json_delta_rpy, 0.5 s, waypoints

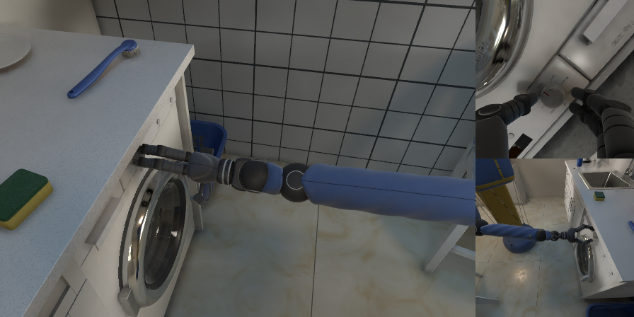R 1001 201 777, 71 70 0, -40 40 82, 58, tips 0 -42 176, 15 38 178, -15 38 178. Camera 369 351 1389, 60 -38 -71, -54 -84 0

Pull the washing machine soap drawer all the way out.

{"arm": {"position": {"x": -73.5, "y": 34.5, "z": -10.6}, "rotation": {"roll": 11.4, "pitch": 10.6, "yaw": 1.4}, "grip": 0.31, "thumb": {"thumb_x": 0.0, "thumb_y": 5.4, "thumb_z": -0.1}, "index": {"index_x": 0.0, "index_y": -3.6, "index_z": -0.1}, "middle": {"middle_x": 0.0, "middle_y": -3.7, "middle_z": 0.0}}}
